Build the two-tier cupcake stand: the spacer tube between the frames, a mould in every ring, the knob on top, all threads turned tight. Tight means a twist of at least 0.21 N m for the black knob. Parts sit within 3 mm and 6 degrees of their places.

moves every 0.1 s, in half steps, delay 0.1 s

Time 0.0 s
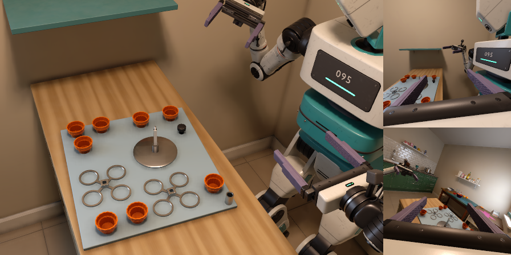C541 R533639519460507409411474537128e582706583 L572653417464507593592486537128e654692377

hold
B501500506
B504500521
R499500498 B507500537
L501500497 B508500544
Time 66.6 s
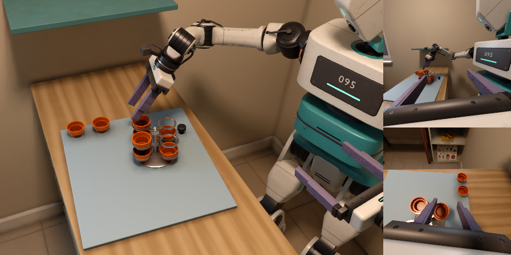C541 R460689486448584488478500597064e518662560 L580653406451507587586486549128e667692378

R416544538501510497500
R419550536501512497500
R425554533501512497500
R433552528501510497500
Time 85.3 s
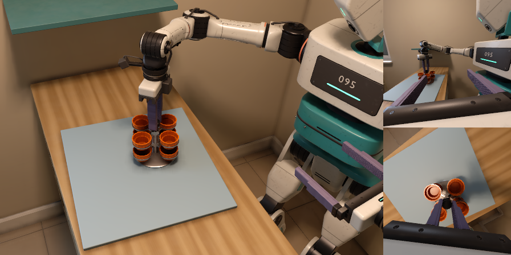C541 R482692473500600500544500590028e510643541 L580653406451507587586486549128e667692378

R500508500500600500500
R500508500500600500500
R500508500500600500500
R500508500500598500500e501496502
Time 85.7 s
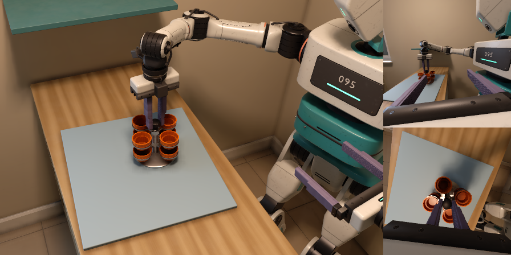C541 R482692473500600500589500545028e510643541 L580653406451507587586486549128e667692378

R500508500500592500500
R500508500500558500500
R500508500500522500500
hold
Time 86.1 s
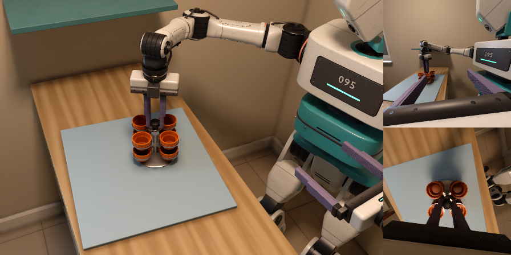C541 R482692473500600500600500493028e510643541 L580653406451507587586486549128e667692377

hold
R500508500500500500510
R500508500500500500509
hold
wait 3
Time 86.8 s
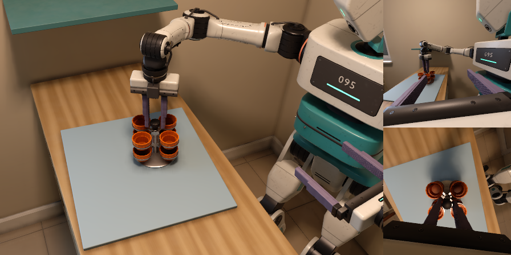C541 R482693473500600500600500493037e510643541 L580653406451507587586486549128e667692377

R500498500500494500500
R500500500500458500500
R500500500500418500500
R500500500500400500500
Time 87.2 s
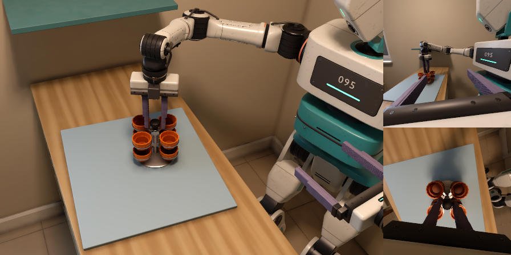C541 R482693473500600500600500506037e510643541 L580653406451507587586486549128e667692377

R500500500500398500500
R500500500500398500500
R500500500500398500500
R500500500500398500500
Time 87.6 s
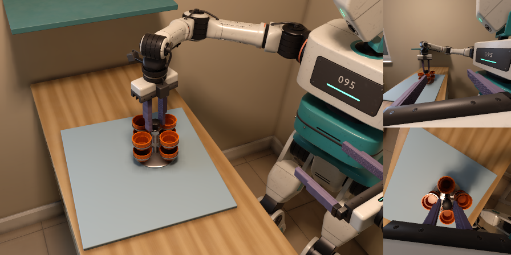C541 R482693473500600500561500579037e510644541 L580653406451507587586486549128e667692377

R500500500500396500500
R500500500500396500500e500496500
R500500500500398500500
R500500500500398500500
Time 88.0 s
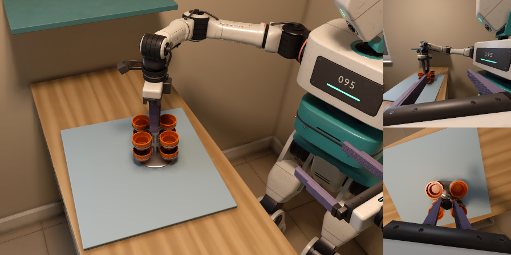C541 R482693473500600500488500599037e510643541 L580653406451507587586486549128e667692378

R500500500500398500500
R500500500500398500500
R500500500500398500500
R500500500500396500500
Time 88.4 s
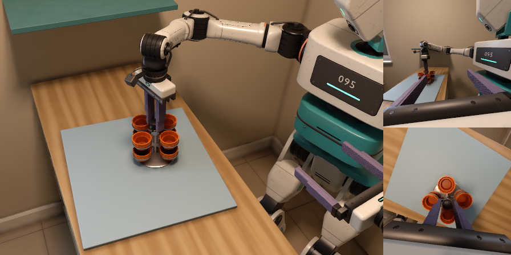C541 R482693473500600500422500563037e510644541 L580653406451507587586486549128e667692378

R500500500500396500500e501494502
R500502500500398500500
R500500500500398500500
R500500500500398500500
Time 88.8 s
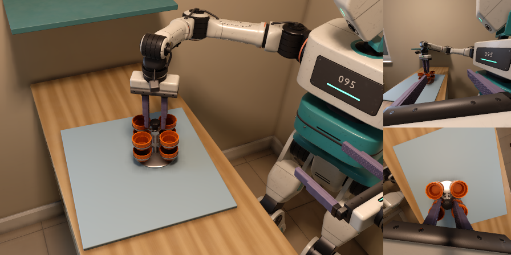C541 R482693473500600500400500500037e510643541 L580653406451507587586486549128e667692378

R500500500500398500500
R500500500500398500500
R500500500500396500500
R500500500500396500500
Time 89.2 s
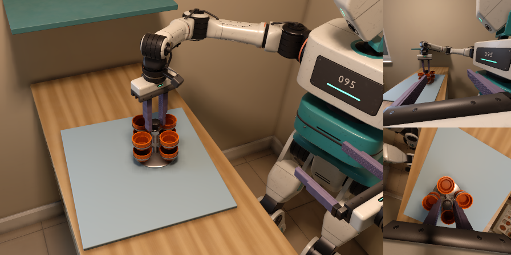C541 R482693473500600500435500424037e510644541 L580653406451507587586486549128e667692378

R500500500500404500500
R500500500502440499500
hold
R500500500500498500500
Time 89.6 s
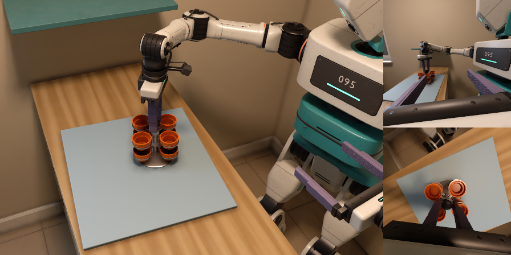C541 R482693473500600500486500401037e510644541 L580653406451507587586486549128e667692378

R500500500500500500463
hold
hold
hold
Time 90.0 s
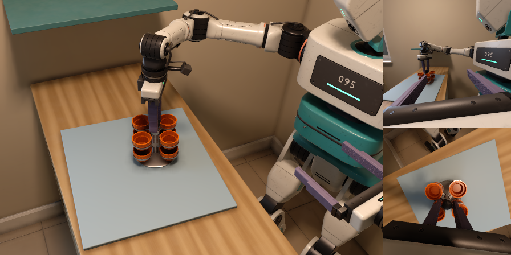C541 R482693473500600500486500401029e510644541 L580653406451507587586486549128e667692378

hold
hold
R500500500500508500500
R500500500500544500500e501492502
R500500500500582500500
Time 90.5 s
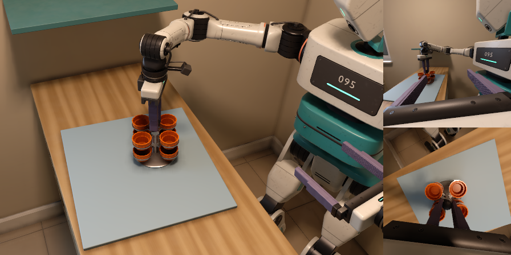C541 R482693473500600500484500401028e510644541 L580653406451507587586486549128e667692378

R500500500500600500500
R500500500500602500500
R500500500500602500500
R500500500500602500500
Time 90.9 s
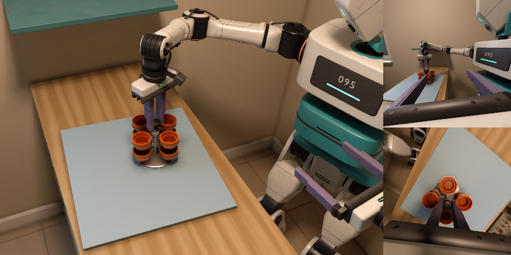C541 R482693473500600500425500433028e510643541 L580653406451507587586486549128e667692377

R500500500500602500500
R500500500500604500500
R500500500500604500500
R500500500500602500500
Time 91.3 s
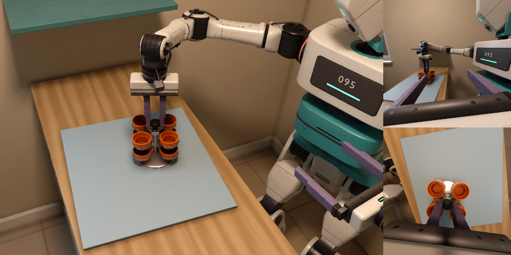C541 R482693473500600500400500504028e510644541 L580653406451507587586486549128e667692377

R500500500500602500500e501492502
R500500500500604500500
R500500500500604500500
R500500500500602500500
